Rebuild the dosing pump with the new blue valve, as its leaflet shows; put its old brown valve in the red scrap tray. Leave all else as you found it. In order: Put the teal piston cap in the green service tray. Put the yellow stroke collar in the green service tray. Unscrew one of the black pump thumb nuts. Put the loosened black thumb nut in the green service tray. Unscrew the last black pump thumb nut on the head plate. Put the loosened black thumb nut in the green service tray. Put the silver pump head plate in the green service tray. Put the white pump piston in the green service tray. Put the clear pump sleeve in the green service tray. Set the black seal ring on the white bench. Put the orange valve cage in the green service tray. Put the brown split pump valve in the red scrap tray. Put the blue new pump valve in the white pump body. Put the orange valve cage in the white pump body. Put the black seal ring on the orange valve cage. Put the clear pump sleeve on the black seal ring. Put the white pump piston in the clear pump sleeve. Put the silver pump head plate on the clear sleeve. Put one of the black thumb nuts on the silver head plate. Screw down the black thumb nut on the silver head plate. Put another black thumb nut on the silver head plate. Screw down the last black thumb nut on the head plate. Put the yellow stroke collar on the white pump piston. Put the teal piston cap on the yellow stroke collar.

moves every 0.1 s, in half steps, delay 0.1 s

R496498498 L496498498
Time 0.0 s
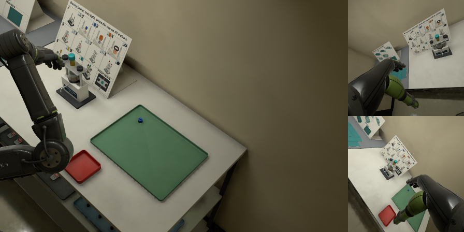C547 R422697463501600500531500595096t515488623i521606624m504606625r487607622l472604602e445701395 L344701509500600500469500405096t515512623i521394624m504394625r487393622l472396602e265684489

hold
Li501500500r500511501l500502501
R498496498 L498498498i502500500m501500500r500542494l502524507
Li502500500m502500500r502563467l506554496
Lr503551448l507561468
Ll505539455
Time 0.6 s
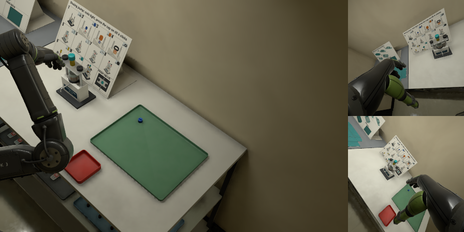C547 R423697463501600500531500595096t515488623i521606624m504606625r487607622l472604602e445701395 L344701509500600500469500405096t515512623i523395624m505394625r488450602l476438606e265684489

Ll501511465
Ll500500486
Lt500499500i501501500m500501500r500499495l500499493
Lt500488501i500515501m500512500
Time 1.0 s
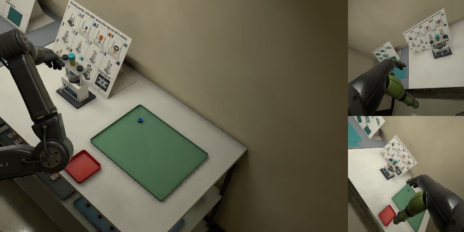C547 R423697463501600500531500595096t515488623i521606624m504606625r487607622l472604602e445701395 L344701509500600500469500405096t515512623i523395624m506394625r490461569l478462562e265684489

Li500515501e498492496
L496496498t500486501i500513500m500512500
Lt500488500i500511500m500512500
Lt500487500i500512500m500512500
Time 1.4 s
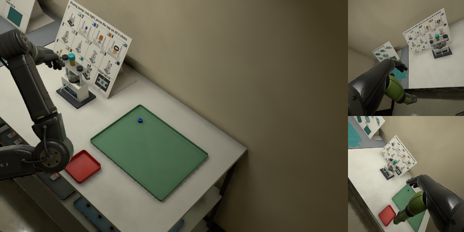C547 R423697463501600500531500595096t515488623i521606624m504606625r487607622l472604602e445701395 L344701509499600500469500405074t515498624i523411625m506407625r490460566l478461559e265683489

Lt500488500i500512500m500512500
Lt500488500i500510500m500512500
Lt500491500i500505500m500510500
Lt500498500i500504500m500505500
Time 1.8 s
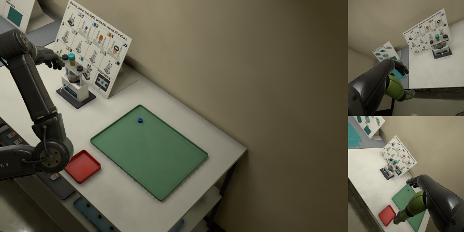C547 R423697463501600500531500595096t515488623i521606624m504606625r487607622l472604602e445701395 L344701509500600500469500405043t515483624i523425625m506423625r490460566l478461559e265683489

Lt500498500m500503500
Lt500496499i500503499m500503499r500500499
Lt501483496i499509498m500509497r500500497l501499498
L498498498t500494499i500503500m500503499r500500499l501500500
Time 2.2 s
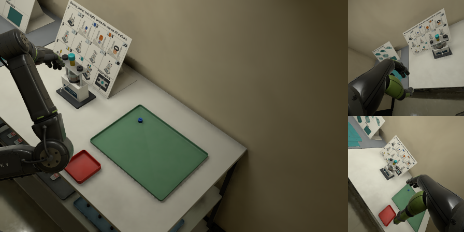C547 R423697463501600500531500595096t515488623i521606624m504606625r487607622l472604602e445701395 L344701509500600500469500405030t515475623i523431624m506430624r490460565l479461559e265683489

Lt500504501i501497501m500497501r500500501l500500501
Li501494501
hold
hold
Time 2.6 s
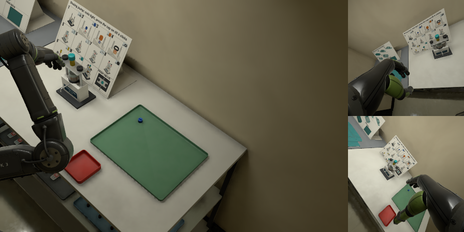C547 R423697463501600500531500595096t515488623i521606624m504606625r487607622l472604602e445701395 L344701509500600500469500405036t515479624i524428625m506428625r490460566l478461560e265683489

hold
L496498498
L494496497
hold
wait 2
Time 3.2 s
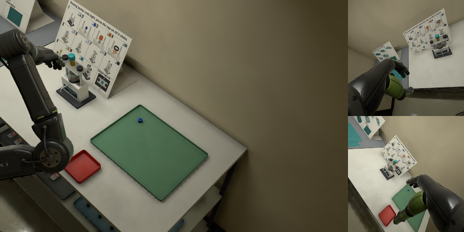C547 R423697463501600500531500595096t515488623i521606624m504606625r487607622l472604602e445701395 L344700509500600500469500405036t515479624i524428625m506428625r490460566l478461560e264683489

B500499499
B503494493
B509485482
B515474469
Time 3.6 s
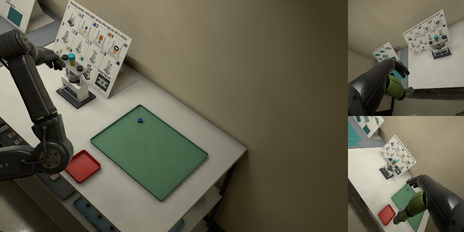C547 R426696460501600500533499594096t515488623i521606624m504606625r487607622l472604602e448701392 L348700508500600500466500406036t515479624i524428625m506428625r490460566l478461560e270683491

B519465457
B523456448
B526450441
B528446436
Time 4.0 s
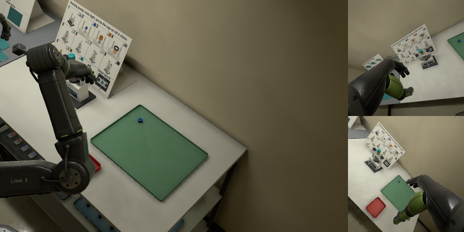C547 R463697443501600500550500587096t515488623i521606624m504606625r487607622l472604602e468701374 L395701504500600500450500413036t515479624i524428625m506428625r490460566l478461560e307683499

B528444433
B528443432
B528444434
B527448439
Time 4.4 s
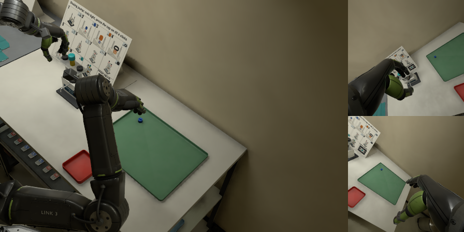C547 R498697414500600500566500575096t515488623i521606624m504606625r487607622l472604602e489701346 L444700487500600500434500425036t515479624i524428625m506428625r490460566l478461560e357682501

B524454446
B520462454
B516471464
B511481476
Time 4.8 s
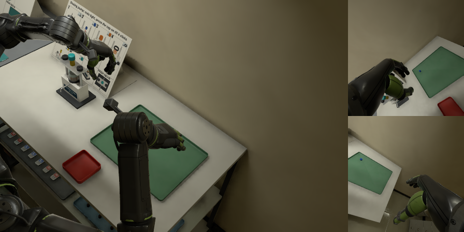C547 R516697393500600500575500567096t515488623i521606624m504606625r487607622l472604602e500701324 L471700473499600501425500434036t515479624i524428625m506428625r490460566l478461560e391683496

B505491489
hold
hold
hold
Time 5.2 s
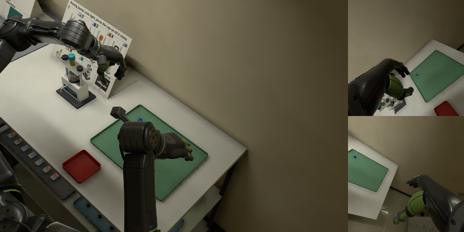C547 R517697391501600500576500565096t515488623i521606624m504606625r487607622l472604602e502701321 L474700471500600500424500435036t515479624i524428625m506428625r490460566l478461560e396683495

hold
hold
hold
hold
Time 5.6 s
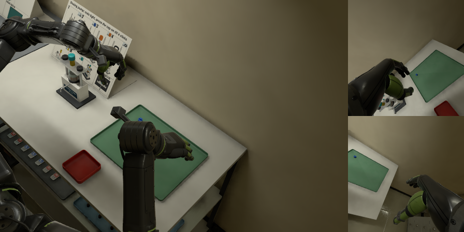C547 R519697390500600500576500565096t515488623i521606624m504606625r487607622l472604602e502701321 L475701470499600500424500435036t515479624i524428625m506428625r490460566l478461560e397683495

hold
hold
hold
L498498504
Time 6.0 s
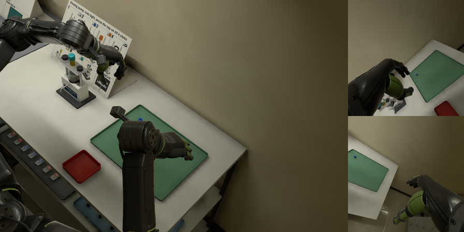C547 R518697390501600500576500565096t515488623i521606624m504606625r487607622l472604602e502701321 L475700471500600500424500435036t515479624i524428625m506428625r490460566l478461560e396683495

L494500521
L487502550498498498500
L478504579494498499500
L466506608494496499500
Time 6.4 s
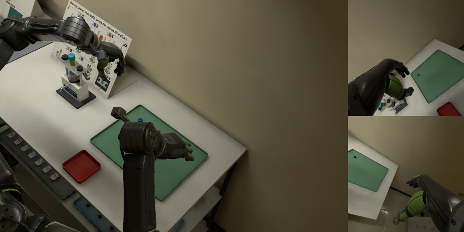C547 R518697390500600500576500565096t515488623i521606624m504606625r487607622l472604602e502701321 L472701484500600498425498434036t515479624i524428625m506428625r490460566l478461560e391685499

L454512629496494496500
L440520643498494496500
L424526650498494498500
L410530652500492500500
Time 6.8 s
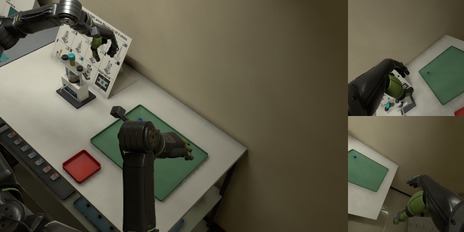C547 R518697391501600500576500565096t515488623i521606624m504606625r487607622l472604602e502701321 L461706511502600495427498431036t515479624i524428625m506428625r490460566l478461560e375694508

L398536647502490500500
L391536635504490500500e403532514
L393534615504490502500
L402528590504492502500
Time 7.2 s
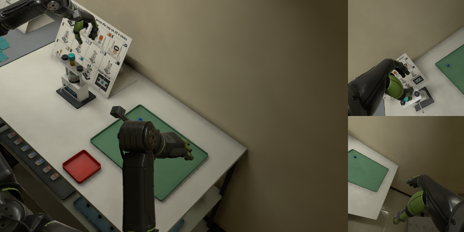C547 R518697391501600500576500565096t515488623i521606624m504606625r487607622l472604602e502701321 L438714541502600497433499426036t515479624i524428625m506428625r490460566l478461560e354702511

L420522568506494503500
L444514544504494504500
L472506519
L492500505
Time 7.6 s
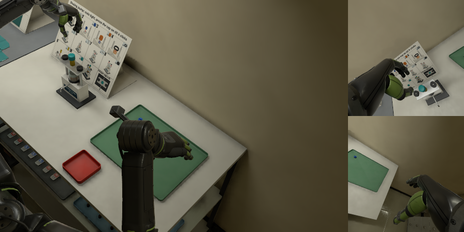C547 R518697391501600500576500565096t515488623i521606624m504606625r487607622l472604602e502701321 L425718553500600499436500424036t515479624i524428625m506428625r490460566l478461560e346705511

hold
hold
hold
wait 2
L500496496
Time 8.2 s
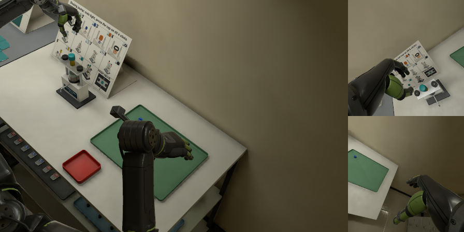C547 R518697391501600500576500565096t515488623i521606624m504606625r487607622l472604602e502701321 L426718553500600500436500424036t515479624i524428625m506428625r490460566l478461560e346705511

hold
hold
hold
L498518496
L500542496
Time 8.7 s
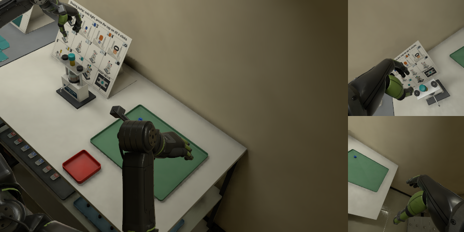C547 R518697391501600500576500565096t515488623i521606624m504606625r487607622l472604602e502701321 L426718552500600500436500424036t515479624i524428625m506428625r490460566l478461560e345705511

L498568498502500500500
L498580500
L498570500
L500546498
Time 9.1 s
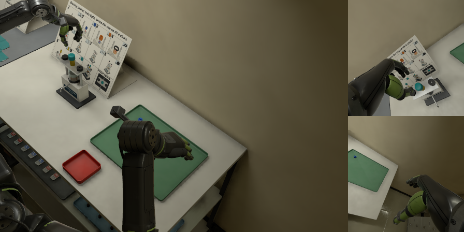C547 R518697391501600500576500565096t515488623i521606624m504606625r487607622l472604602e502701321 L426733552500600500435500424036t515479624i524428625m506428625r490460566l478461560e341711510

L500522498
hold
hold
L498498498
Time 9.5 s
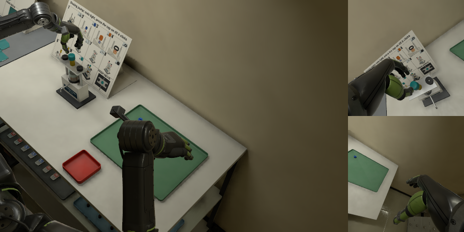C547 R518697391501600500576500565096t515488623i521606624m504606625r487607622l472604602e502701321 L426738552500600500435500424036t515479624i524428625m506428625r490460566l478461560e340713510

hold
hold
L500498498
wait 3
L493504491500502500500
L490514483
L493530487500502498500
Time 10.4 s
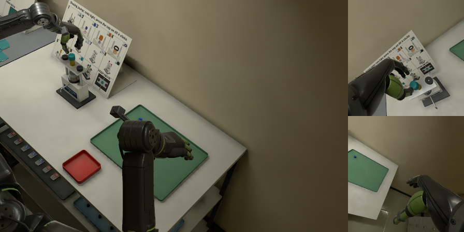C547 R518697391501600500576500565096t515488623i521606624m504606625r487607622l472604602e502701321 L425740551500600500435500424036t515479624i524428625m506428625r490460566l478461560e338713510

L495540494
L498534500500500500500e494502499
L500522500
L500508498
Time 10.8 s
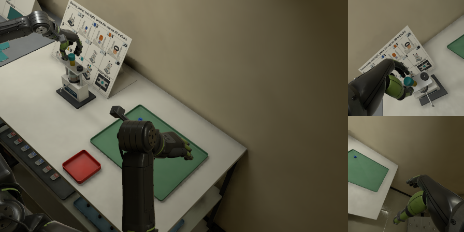C547 R518697391501600500576500565096t515488623i521606624m504606625r487607622l472604602e502701321 L425747550500600500434500425036t515479624i524428625m506428625r490460566l478461560e336714509

hold
hold
L498498498t500495500i500504500m500505500
L498500500
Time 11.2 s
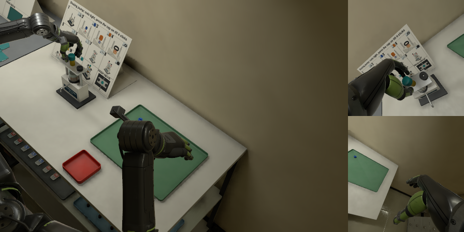C547 R518697391501600500576500565096t515488623i521606624m504606625r487607622l472604602e502701321 L425748550500600500434500425032t515477624i524430625m506430625r490460566l478461560e336714509

Lt500495500i500504500m500505500
Lt500496500i500504500m500505500
Lt500496500i500504500m500505500
Lt500501500i500504500m501505500
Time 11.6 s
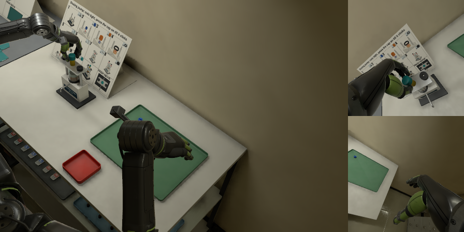C547 R518697391501600500576500565096t515488623i521606624m504606625r487607622l472604602e502701321 L425748550500600500434500425023t515473625i524435625m506436625r490460566l478461560e336715509

Li500505500m501500500
L500498498i500505500
Li500505500m500499500
Lt500491498i499502499m499505499r500500499l501500499
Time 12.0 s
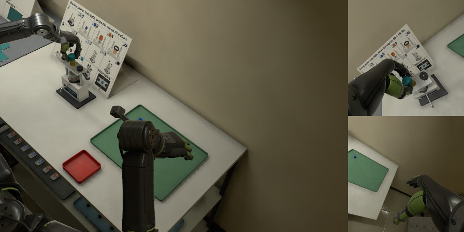C547 R518697391501600500576500565096t515488623i521606624m504606625r487607622l472604602e502701321 L425748550500600500434500425024t515476625i524438626m507435625r490460566l478461560e336715509

Lt501484496i499504498m499508497r500500497l501500497
hold
Lt502485496i499507498m500507497r500500497l501500497
L498496498t502482495i498508497m500508497r500500497l501500497
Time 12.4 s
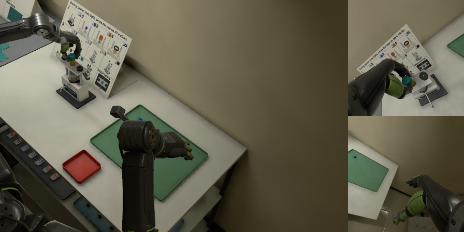C547 R518697391501600500576500565096t515488623i521606624m504606625r487607622l472604602e502701321 L425748550500600500434500425020t515473624i524438625m506438625r490460563l479461557e336715509

L498486498t502481495i498509497m500509497r500500497
L498474498r500500497l500500498
L500464498t501481494i499510497r500500497l500500498
L500462498m499510496
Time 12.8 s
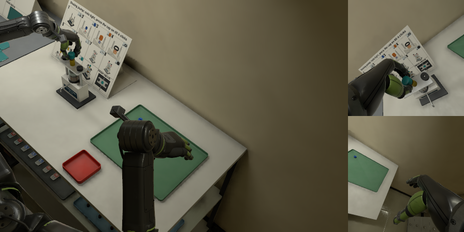C547 R518697391501600500576500565096t515488623i521606624m504606625r487607622l472604602e502701321 L425744550500600500434500425020t515472624i524438625m506438625r491460559l479461554e336714509

L500466498t502478493i498511496m499511495r500499498l500499498
L498474498t502475492i498512496m499513495
L498478498t503473490i498513495m500514493r499499498
L498482498m500514494r499499499l500499499
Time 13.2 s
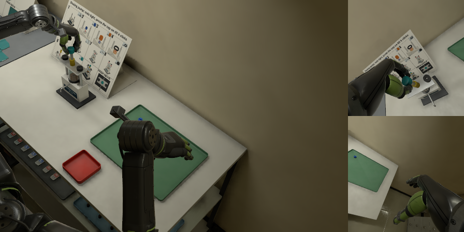C547 R518697391501600500576500565096t515488623i521606624m504606625r487607622l472604602e502701321 L425739550500600500434500425019t515472624i524438625m506438625r490459557l479460552e338712510

L500478498
L500480496t502473490r500498499
L498482496
L498484498
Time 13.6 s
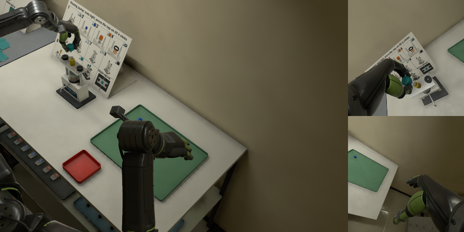C547 R518697391501600500576500565096t515488623i521606624m504606625r487607622l472604602e502701321 L425735550500600500434501425018t515472624i524439625m506438625r490458556l478459551e338711510

hold
L500494498
L498496498
hold
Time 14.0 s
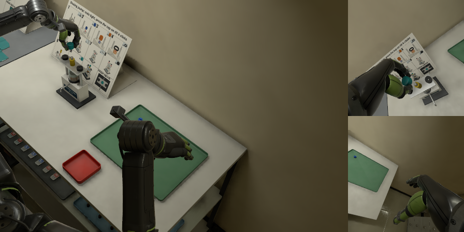C547 R518697391501600500576500565096t515488623i521606624m504606625r487607622l472604602e502701321 L425733550500600500434500425018t515472624i524439625m506438625r490457556l478459551e339711510

L498496498t502476491i498511496m499513494l500499500
L503480492500504500500t502480493i498509497m499511495
L510468481500510500500t501482495i498508498m500509496
L528490457500514500500t501484496i498507498
L546524433500516500500t501486496i499506498m500508496
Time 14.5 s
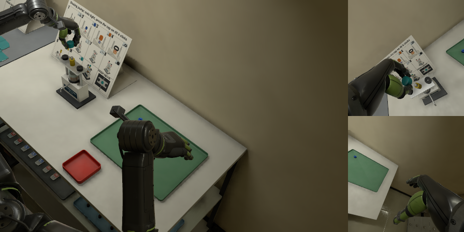C547 R518697391501600500576500565096t515488623i521606624m504606625r487607622l472604602e502701321 L426730548501600500431501428019t515472624i524438625m506438625r490457556l478458551e341710510

L553546422500516500500t501486496
L551556423500516500500t501487496i499505498m499507497e519514504
L551560423500516500500t501487497i499505499e524512504
L549562425500516500500t501488497m500506498
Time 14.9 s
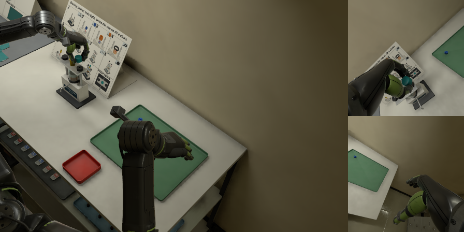C547 R518697391501600500576500565096t515488623i521606624m504606625r487607622l472604602e502701321 L438741531500600500422500437020t515473624i524438625m506438625r490457556l478458551e345713511

L547564429500516500500
L547566431500516500500t500492498i499503499m500505498
L545568431500516500500
L545570431500514498500m500505498
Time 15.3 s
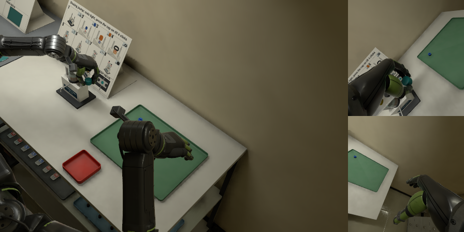C547 R518697391501600500576500565096t515488623i521606624m504606625r487607622l472604602e502701321 L450757513500600501415500448021t515473624i524438625m506438625r490457556l478458551e353719512

L544572433500514498500
L542574436500516500500e544530496
L542574438500516500500
L540576440500514498500
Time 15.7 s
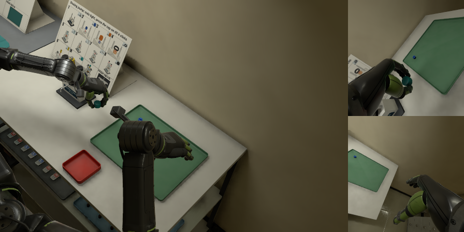C547 R518697390501600500576500565096t515488623i521606624m504606625r487607622l472604602e502701321 L459772501500600501410500457021t515473624i523438625m506438625r490457556l478458551e363727510

L537582444500514498500
L531584453500516500500
L519578470500512500500
L507568487500506498500t501490498i499504499
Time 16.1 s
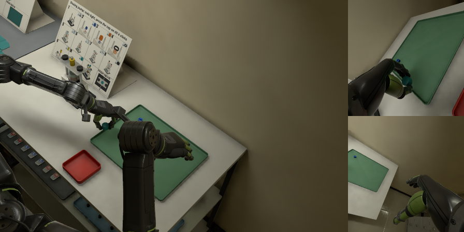C547 R518697390501600500576500565096t515488623i521606624m504606625r487607622l472604602e502701321 L467790489500600500405500468021t515473624i523438625m506438625r490457556l478458551e371737507

L498550498t501489498i499505499m500506498
L496530500t500492498i500503499m500504498
hold
L496508500m500505498
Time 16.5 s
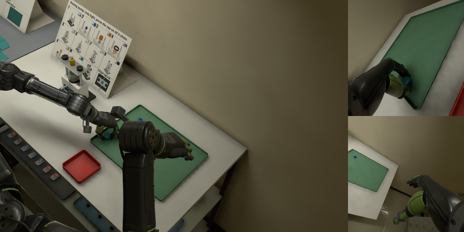C547 R518697390501600500576500565096t515488623i521606624m504606625r487607622l472604602e502701321 L467799488501600500405501469021t515473624i524438625m506437625r490457556l478458551e371740506

Lt501490498i499504499
Lt501489498m500506498
Lt501491498m500505498
L496502500t500497500i500501500m500501500e502494502
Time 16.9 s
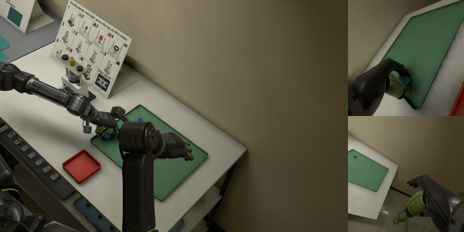C547 R518697390501600500576500565096t515488623i521606624m504606625r487607622l472604602e502701321 L467799488501600500405500469021t515473624i524438625m507438625r490457556l478458551e371740506

L496498500t500501500i500499500m500499500
Lt500503500i500496500m500497500
L496498500t500505500i500495500m500495500
L496496500t500507500i500490500m500491500r500501502l500502504
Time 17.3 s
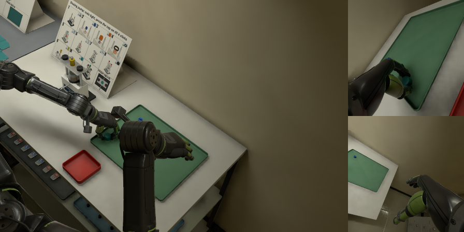C547 R518697391500600500576500565096t515488623i521606624m504606625r487607622l472604602e502701321 L468799488500600500405500469025t515475624i524436625m507435625r490457556l478458551e371739506

L496492500t500508500i500492500r500502506l500501503
L498474500t500503500i500496500m500496500r500501504l501502506
L498452500t500499500l501500503
L491430509500496500500t500497500r500500502l500500503
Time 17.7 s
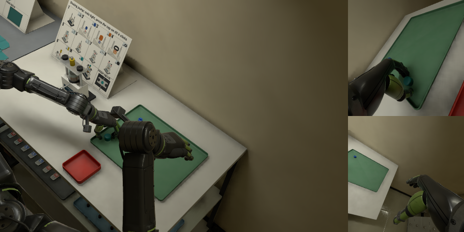C547 R518697390501600500576500565096t515488623i521606624m504606625r487607622l472604602e502701321 L467795488501600500405500469039t515482624i524427625m507427625r490459561l478460556e370737507

L482416522500488500500l500500502
L470414539500484500500r500500502
L457420556500484500500r500500502
L452424565500484500500r500500502l500500501e453456513
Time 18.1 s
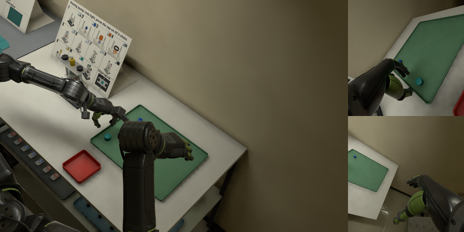C547 R518697390501600500576500565096t515488623i521606624m504606625r487607622l472604602e502701321 L463778495501600500408501461036t515479624i524428625m507427625r490459563l478460558e364729510

L450428567500484500500r500500502e451454511
L449430569500484500500
L449434569500484502500r500501501
L449434571500484502500r500501501l501501501
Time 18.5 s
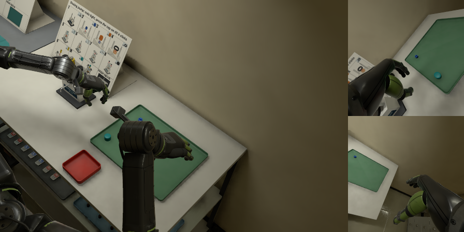C547 R518697390501600500576500565096t515488623i521606624m504606625r487607622l472604602e502701321 L452763510501600500414501449036t515479624i524428625m507427625r490459565l478460559e353721511

L447438574500484500500
L445440576500482500500
L445442576500482500500
L443446576500484500500
